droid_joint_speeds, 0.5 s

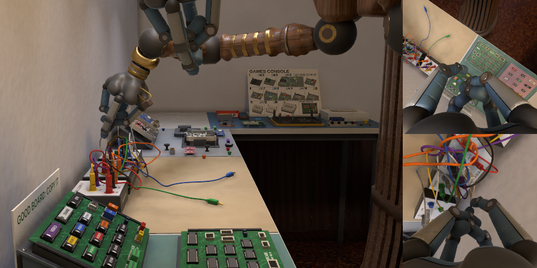R joints 41 84 -89 111 55 -88 80, 769 -149 154, 49 -9 -87, 85 -15 50, 0, tips 0 21 146, 18 -4 181, 0 -24 105, 1 0 170. L joints 75 111 -81 104 134 -95 19, 543 365 363, -23 -30 -93, -95 26 15, 0, tips 0 -20 149, 20 0 179, 0 25 107, -20 0 179. Torso joints 300. Base. Camera 581 1174 383, -6 -98 -18, -100 6 0

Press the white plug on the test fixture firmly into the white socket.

[-0.04, -0.01, 0.00, -0.04, -0.02, 0.00, 0.01, 1.00, 0.000, 0.000, 0.000, -0.002, 0.001, 0.000, 0.000, 0.000, 0.000, 0.000, 0.000, 0.000, 0.00, 0.00, 0.00, 0.00, 0.00, 0.00, 0.00, 1.00, 0.000, 0.001, -0.003, 0.000, 0.000, 0.000, 0.000, 0.000, 0.000, 0.000, 0.000, 0.000, 0.000, 0.000, 0.000, -0.002]
